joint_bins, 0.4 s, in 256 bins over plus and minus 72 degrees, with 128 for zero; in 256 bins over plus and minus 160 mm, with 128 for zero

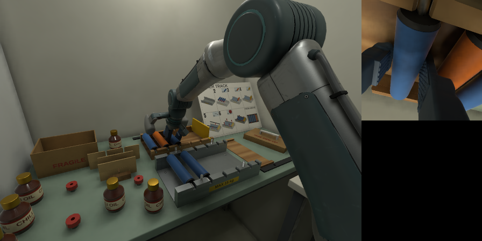R joints 6 34 87 3 32 -6, 741 -62 24, 44 -1 -90, 2 100 0, 38. Torso joints 22. Base. Camera 117 223 377, 82 -46 -34, -48 -88 3

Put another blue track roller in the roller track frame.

128 128 128 128 128 128 70 128 128 128 128
